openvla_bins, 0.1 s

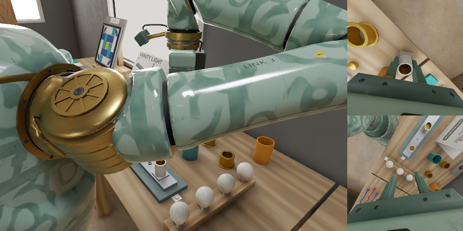R 16 -29 491, -2 88 48, 6 -48 88, 48. L -482 -57 1053, -2 88 48, -92 -20 33, 34. Base. Camera 1298, 2 -88 -48

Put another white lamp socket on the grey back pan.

128 128 128 128 128 128 112 134 121 118 128 130 129 54 128 128 128
